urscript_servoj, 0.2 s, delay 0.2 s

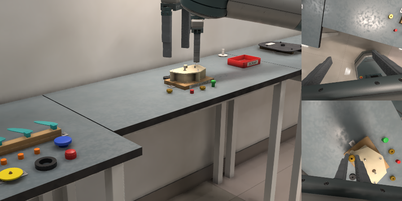R joints 93 36 -92 90 -88 89 -146, 664 -209 85, 0 0 -100, -34 94 0, 20. L joints 106 48 -88 108 105 -100 62, 559 259 229, 0 0 -100, 0 -100 0, 128. Torso joints 559. Camera 91 1384 491, 42 -85 -33, -90 -44 -1
servoj([1.6172, 0.6244, -1.6127, 1.5724, -1.5362, 1.5543, -2.5410]) # right
rq_move(216) # right
servoj([1.8558, 0.8304, -1.5333, 1.8813, 1.8295, -1.7453, 1.0774]) # left
rq_move(0) # left
set_torso([0.559])

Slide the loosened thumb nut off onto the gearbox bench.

servoj([1.5856, 0.6060, -1.6201, 1.3919, -1.5583, 1.5298, -2.0719]) # right
rq_move(255) # right
